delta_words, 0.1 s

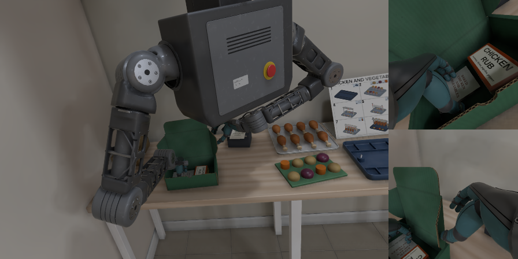R 12 511 972, -68 72 13, -19 -34 92, 54, tips 17 11 125, 24 80 126, 6 80 125, -10 40 66. L -178 659 914, 1 99 10, -13 10 -99, 60, tips 15 -9 124, 24 -84 125, 6 -85 125, -10 -40 66. Base. Camera 680, -8 42 90, 98 18 0

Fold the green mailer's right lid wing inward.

R right 14 up 7 away 9 tipaway 0 close 2t499503500i500500500m500500500r500500500 L left 1 down 10 near 2 tipaway 0 open 1t497500500i500500500m500499501r500500500
